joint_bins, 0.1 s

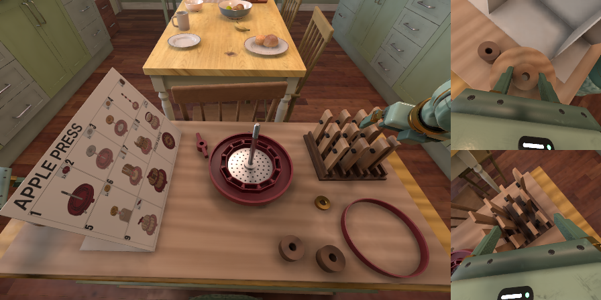R joints 56 73 -43 119 79 -99 96, 533 -420 194, 52 -23 -82, -42 -91 -1, 110. L joints 64 101 -84 103 153 -52 -76, 387 455 100, 33 -55 -77, -87 -50 -1, 51. Torso joints 238. Base. Head 1 51. Camera 185 1 545, 62 1 -78, 2 -100 0

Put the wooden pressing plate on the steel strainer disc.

128 128 128 128 128 128 128 255 130 135 139 133 129 117 141 94 128 128 128 128 128 128
